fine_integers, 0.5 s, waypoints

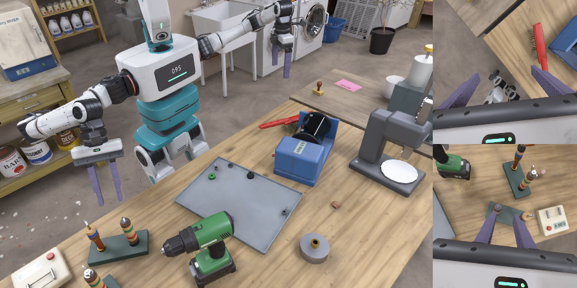R 436 -513 204, 37 -26 -89, -45 -89 8, 41. L 388 398 231, 0 0 -100, 83 -56 0, 128. Base. Camera 1075 -649 832, -58 51 -64, 71 70 -9
43623,-51323,20351,28194,-6403,6360,4070,38753,39813,23087,27721,14762,13,12800,0,0,0

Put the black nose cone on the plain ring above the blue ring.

47480,-39068,17100,30825,1136,4345,4070,38724,39860,23011,27714,14767,7,12800,-14,0,0
